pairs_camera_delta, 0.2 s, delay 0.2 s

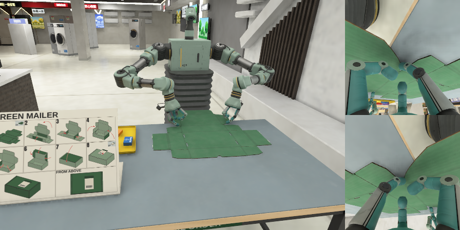R 29 52 1267, 28 93 25, 78 -37 50, 9, tips 0 0 146, 17 9 109, -16 9 108. L 331 39 1310, -26 95 16, 92 29 -26, 10, tips 0 -1 146, 16 -9 108, -17 -10 108. Base. Camera 553, 2 -92 -39

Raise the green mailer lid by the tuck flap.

R: position x=-4 y=-28 z=+12 rotation rx=+2.4 ry=+2.4 rz=+0.7 grip=+1 thumb thumb_x=+0 thumb_y=-1 thumb_z=+1 index index_x=+0 index_y=+0 index_z=+1 middle middle_x=+0 middle_y=+0 middle_z=+0 | L: position x=+0 y=-8 z=-25 rotation rx=-0.7 ry=+1.7 rz=+1.9 grip=+2 thumb thumb_x=+0 thumb_y=+6 thumb_z=+3 index index_x=+0 index_y=+0 index_z=+0 middle middle_x=+0 middle_y=+0 middle_z=+0 | base forward=+0 left=+0 turn_left=+0.0
